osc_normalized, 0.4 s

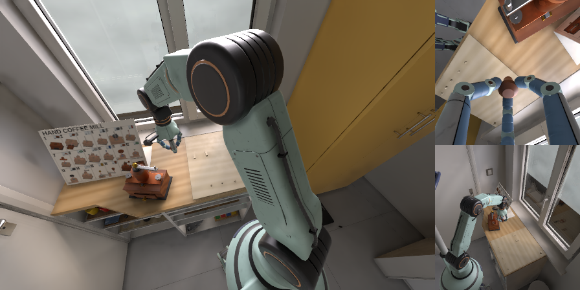R 496 145 231, -1 -1 -100, 100 -4 -1, 26, tips 0 -20 146, 19 11 146, -19 11 146. Base. Camera 37 173 733, 57 -31 -76, -48 -88 0

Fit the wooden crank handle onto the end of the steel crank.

[-0.233, 0.444, 0.217, 0.000, 0.000, 0.000, 0.83, 0.000, 0.000, 0.000, 0.000, 0.000, 0.000, 0.000, 0.000, 0.000, 0.000, 0.000, 0.000]
